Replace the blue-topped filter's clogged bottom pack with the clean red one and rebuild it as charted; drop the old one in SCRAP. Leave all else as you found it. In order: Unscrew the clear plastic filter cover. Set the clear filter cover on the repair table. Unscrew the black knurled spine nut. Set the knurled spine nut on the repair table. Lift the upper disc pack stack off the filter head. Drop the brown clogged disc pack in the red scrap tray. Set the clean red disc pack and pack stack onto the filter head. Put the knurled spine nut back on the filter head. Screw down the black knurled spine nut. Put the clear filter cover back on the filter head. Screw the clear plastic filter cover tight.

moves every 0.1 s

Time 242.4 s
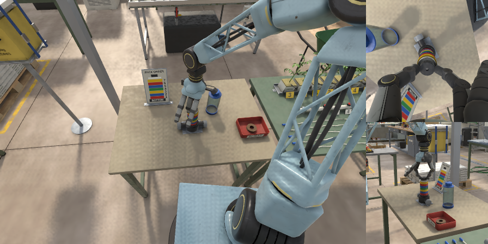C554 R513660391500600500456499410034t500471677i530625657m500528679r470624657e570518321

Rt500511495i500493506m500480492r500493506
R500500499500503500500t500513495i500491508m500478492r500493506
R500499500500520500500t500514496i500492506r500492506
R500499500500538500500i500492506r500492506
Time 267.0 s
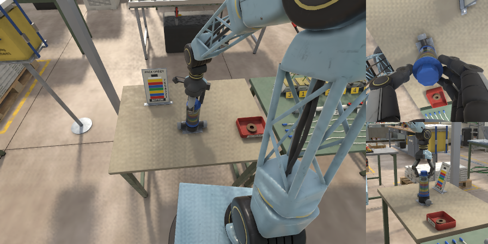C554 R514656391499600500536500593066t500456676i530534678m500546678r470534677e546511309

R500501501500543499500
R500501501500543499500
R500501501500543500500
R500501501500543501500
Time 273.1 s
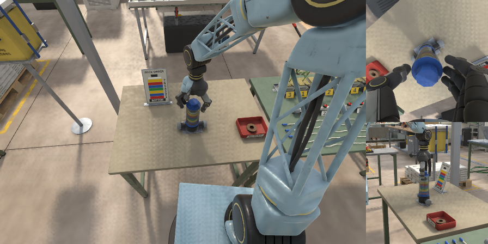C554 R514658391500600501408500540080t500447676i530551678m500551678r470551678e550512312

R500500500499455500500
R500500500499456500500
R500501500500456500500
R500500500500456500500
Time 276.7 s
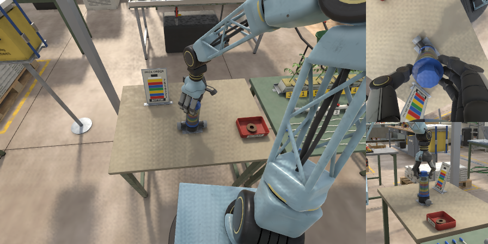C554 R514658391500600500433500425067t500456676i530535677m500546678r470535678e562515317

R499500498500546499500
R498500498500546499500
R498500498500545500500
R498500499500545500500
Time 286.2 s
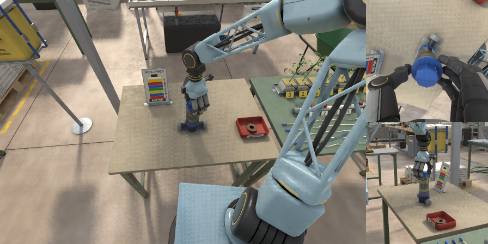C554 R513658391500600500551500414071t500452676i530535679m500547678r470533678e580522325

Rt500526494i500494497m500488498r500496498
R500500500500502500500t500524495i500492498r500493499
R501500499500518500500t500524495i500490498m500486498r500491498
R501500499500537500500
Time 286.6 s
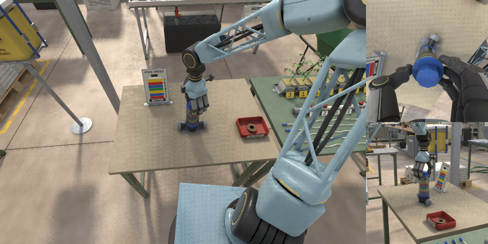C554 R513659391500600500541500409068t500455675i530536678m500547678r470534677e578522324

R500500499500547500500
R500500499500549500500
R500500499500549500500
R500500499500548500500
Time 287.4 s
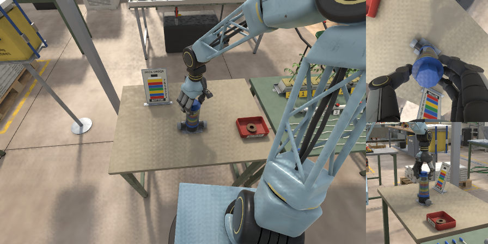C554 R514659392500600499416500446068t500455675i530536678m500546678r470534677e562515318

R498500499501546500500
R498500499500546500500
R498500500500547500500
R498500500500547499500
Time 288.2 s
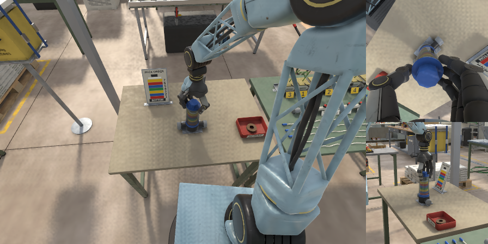C554 R514659391500600500431500573068t500455676i530535678m500546678r470533677e550513314

R498500501500545499500
R498500502500545499500
R498500502500545500500
R499500502501545500500
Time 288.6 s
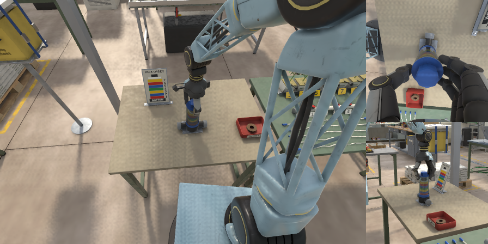C554 R514659391500600499492500600068t500455676i530535678m500546678r470533677e546513312

R499500502500545499500
R499500502500545500500
R500500502500545500500
R500500502500544500500
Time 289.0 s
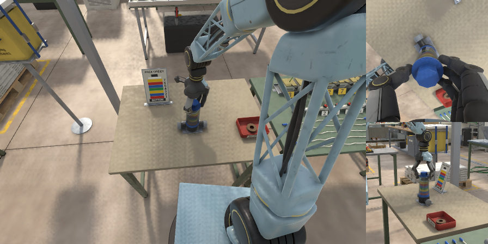C554 R514659391500600500556501583068t500455676i530535678m500546678r470534677e541512311

R500500503500544499500
R500500502501545499500
R501500502501545500500
R501500502500545500500
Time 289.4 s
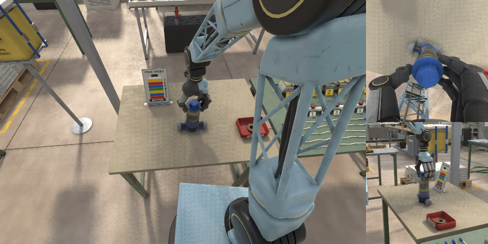C554 R514659391500600500595500530068t500455676i530535678m500546678r470534677e537512309

R501500502500545500500e494500500
R502500502500545500500
R502500501501545500500
R502500501500545499500
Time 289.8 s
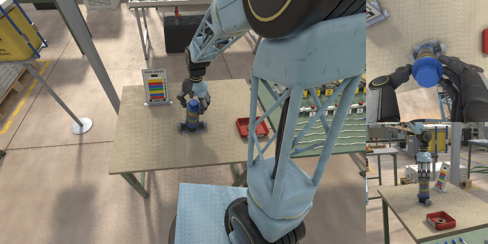C554 R513660391499600500593501464068t500455676i530535678m500546678r470534677e534512308

R502500501500545499500
R502500501500532500500
R501500499500515500500i500494498r500491498
R501500498
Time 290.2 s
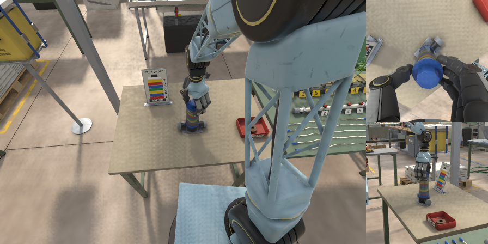C554 R513660391500600500570500429067t500456676i530531677m500546678r470536678e530513308

Ri500497499r500488498
Rt500521496m500487499r500490498
Rt500509499i500499500m500494500r500495500
Rt500499500i500500499m500501500r500501500
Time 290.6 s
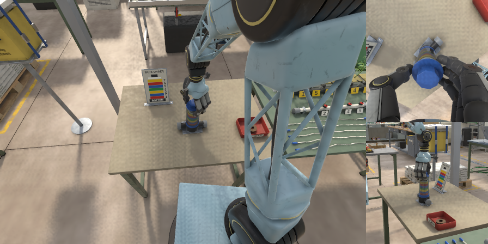C554 R514660391500600500570500429068t500455676i530532677m500546678r470536678e531513308

R500500498500504500500i500501500
R500500498m500501500r500501500
Rt500501500i500501500m500501500r500501500
Rt500499500i500502500m500502500r500502500
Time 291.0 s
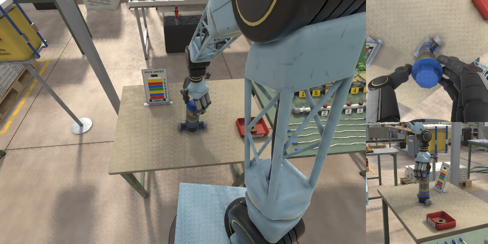C554 R514660391500600500569500428071t500453676i530533677m500547678r470537678e531513307

Rt500495500i500508500m500506500r500507500
Rt500491500i500517500m500509500r500513500
R500494500t500487500i500525500m500511500r500515500
R500485500t500488500i500519501m500511500r500515500
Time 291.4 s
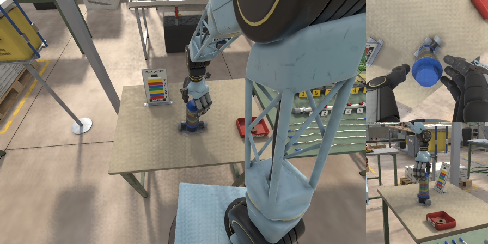C554 R514658391500600500568500427091t500443676i530553678m500557678r470551678e531512307

R500471500t500490500i500513500m500510500r500512500
R501458500t500495500i500505500m500506500
R501454500t500498500m500502500
R500458500m500499500
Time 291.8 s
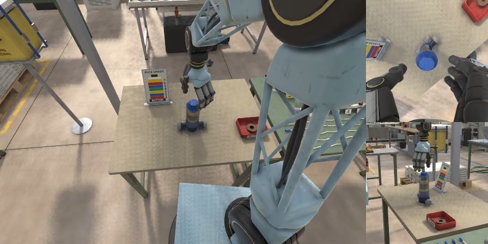C554 R514640391500600500568500427104t500437676i530560678m500564678r470560678e535509298

R500468501m500498500
R500479500m500497500
R500489500m500497500
hold
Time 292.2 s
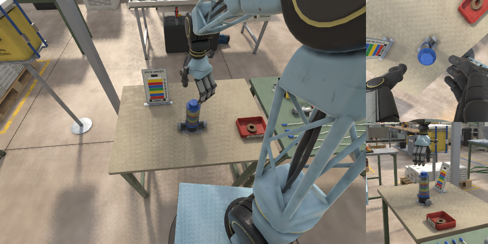C554 R514632391500600500568500427101t500437676i530560678m500561678r470560678e538507293

hold
hold
hold
hold
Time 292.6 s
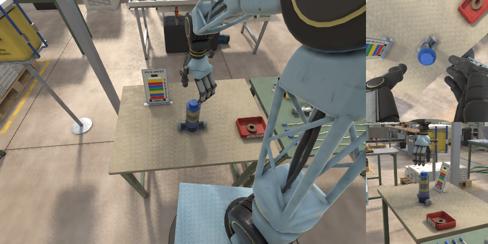C554 R514632391500600500568500427100t500437676i530560678m500561678r470560678e538507293

hold
hold
hold
hold
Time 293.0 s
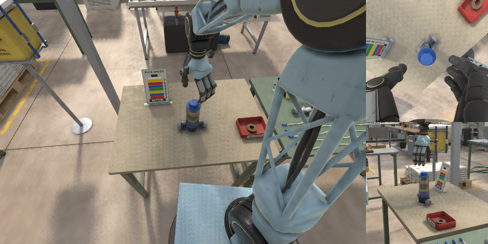C554 R514632391500600500568500427100t500437676i530560678m500561678r470560678e538507293

done
